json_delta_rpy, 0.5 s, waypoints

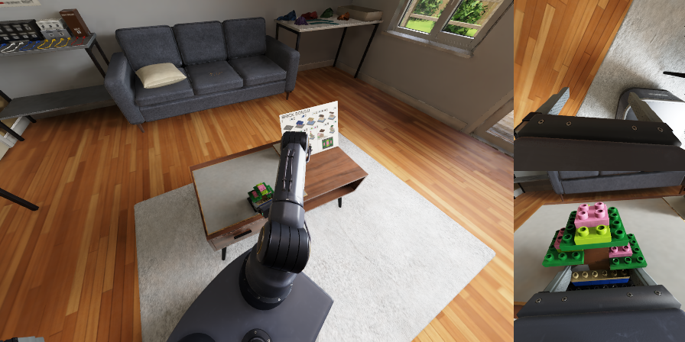R 301 -421 462, 82 -29 -50, -33 -94 0, 95. L 421 436 598, 0 0 -100, 0 -100 0, 110. Base. Head -49 50. Camera 23 -58 1244, 42 -48 -77, -75 -66 0

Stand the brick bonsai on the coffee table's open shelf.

{"right": {"position": {"x": 0.0, "y": 0.0, "z": 16.0}, "rotation": {"roll": 0.0, "pitch": -0.2, "yaw": -0.5}, "grip": 0.78}, "left": {"position": {"x": 0.1, "y": 0.2, "z": 0.0}}, "base": {"forward": -0.1, "left": 0.5, "turn_left": 0.0}}
